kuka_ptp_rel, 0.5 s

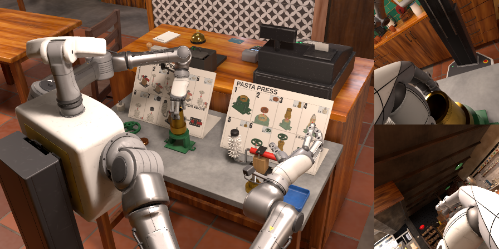R joints -33 53 38 128 -117 2 -106, 452 -437 447, 79 62 2, 55 -72 43, 104, tips 9 -10 133, 25 112 135, 7 113 135, -11 113 131. L joints 68 45 -60 74 114 -100 -100, 636 217 176, 0 2 -100, 81 58 1, 51, tips 13 -16 134, 26 -83 135, 7 -83 135, -11 -46 60. Torso joints 806. Base. Camera -428 -936 1174, 58 59 -56, 69 -72 -6

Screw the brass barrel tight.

R: PTP_REL {A1 -0.04, A2 0.20, A3 -0.16, A4 -0.23, A5 0.00, A6 -0.25, A7 0.07}
L: PTP_REL {A1 -10.01, A2 15.02, A3 2.18, A4 24.63, A5 -12.65, A6 38.36, A7 57.10}
L: GRIP(63.3)
L: SET_thumb({thumb_x -1.4, thumb_y 6.2, thumb_z 0.0})
L: SET_index({index_x -0.1, index_y -5.6, index_z 0.0})
L: SET_middle({middle_x 0.0, middle_y -6.5, middle_z 0.0})
L: SET_ring({ring_x 0.0, ring_y 1.9, ring_z 8.5})
